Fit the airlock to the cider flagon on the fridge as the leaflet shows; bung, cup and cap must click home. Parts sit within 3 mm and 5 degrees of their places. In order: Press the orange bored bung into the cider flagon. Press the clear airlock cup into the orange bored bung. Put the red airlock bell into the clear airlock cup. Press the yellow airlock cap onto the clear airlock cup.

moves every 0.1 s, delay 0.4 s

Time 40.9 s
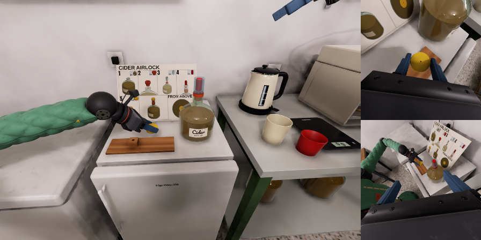C533 R559495369422560518529509595110e668561320 L471589382559568543560500420049e326568306

L527452510501489500500
L527452510500490499500e537470532
L525455510500492499500
L524458509501493500500
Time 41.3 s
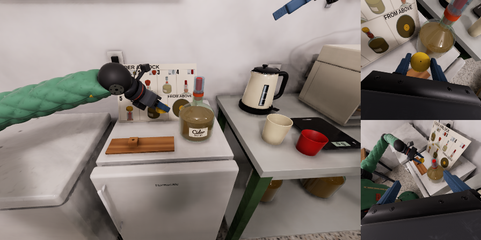C533 R559495369422560517529509595110e668561320 L483568387551569552571500430049e338557322

L519466506
L513476504500498500500
L506486502
hold
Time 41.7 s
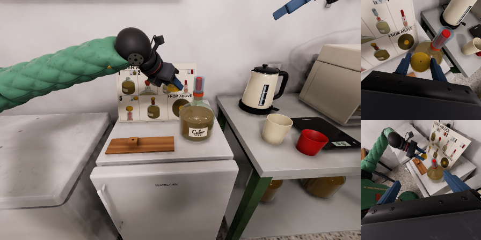C533 R559495369422560517529509595110e667561320 L494548392544568558580500440049e352544335

hold
hold
hold
hold
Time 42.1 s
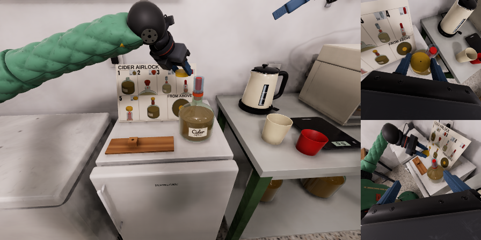C533 R559495369422560518529509595110e667560321 L501537394541569560583500444049e360537340

L499499498
hold
hold
hold
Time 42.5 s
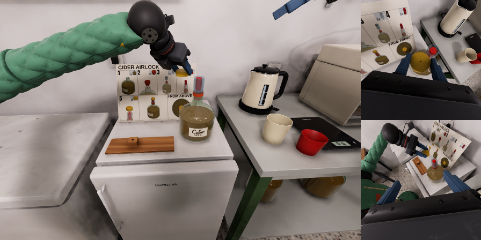C533 R559495369422560518529509595110e667561320 L501537394541568560583500444049e360537341

L509499502
L519499506
L526499509501500500500
L526499509e525498515
L522500507
